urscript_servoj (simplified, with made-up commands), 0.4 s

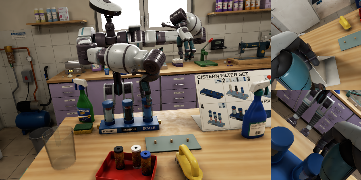R joints 104 -10 -91 47 116 -111 -129, 666 219 159, -1 2 -100, -98 -17 1, 63, tips 22 16 153, 30 100 155, 6 99 155. L joints 135 95 -95 133 73 -84 52, 506 460 351, 0 0 -100, -96 -27 0, 46, tips 21 -25 153, 30 -91 155, 6 -91 155. Torso joints 513. Base. Camera 1613 166 522, -95 0 -31, 2 100 -7
right: servoj([1.8160, -0.1696, -1.5902, 0.8251, 2.0330, -1.9346, -2.2436])
right: rq_move(120)
right: set_thumb([0.022, 0.016, 0.153])
right: set_index([0.030, 0.100, 0.155])
right: set_middle([0.006, 0.099, 0.155])
left: servoj([2.3521, 1.6555, -1.6647, 2.3135, 1.2766, -1.4691, 0.9140])
left: rq_move(156)
left: set_thumb([0.021, -0.025, 0.153])
left: set_index([0.030, -0.091, 0.155])
left: set_middle([0.006, -0.091, 0.155])
set_torso([0.513])
set_base([0.000, 0.000, 0.0000])

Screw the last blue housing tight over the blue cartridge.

right: servoj([1.8301, -0.2187, -1.6203, 0.7936, 1.9637, -2.0177, -2.4245])
right: rq_move(121)
right: set_index([0.030, 0.099, 0.155])
left: servoj([2.3525, 1.6567, -1.6647, 2.3133, 1.2771, -1.4672, 0.9134])
left: set_thumb([0.021, -0.024, 0.153])
set_base([0.000, 0.000, 0.0003])
